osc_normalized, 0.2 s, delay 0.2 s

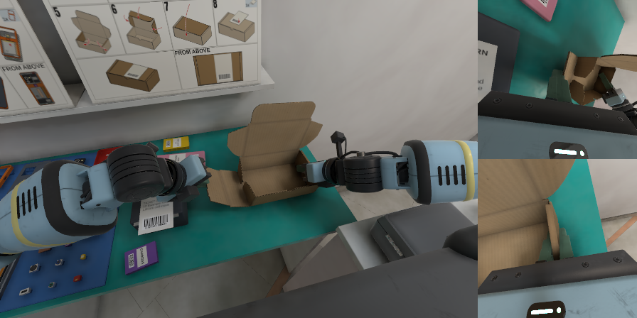R 518 -299 28, 69 15 -71, 8 -99 -13, 9. L 484 3 94, 38 -46 -81, 7 -85 52, 0. Base. Head -13 49. Camera 191 -17 504, 64 -15 -75, -22 -97 0

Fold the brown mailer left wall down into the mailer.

[-0.003, 0.002, -0.005, -0.025, -0.004, -0.003, 0.93, 0.000, -0.038, -0.016, -0.045, 0.002, 0.000, 0.27, 0.000, 0.000, 0.000, 0.000, 0.000]
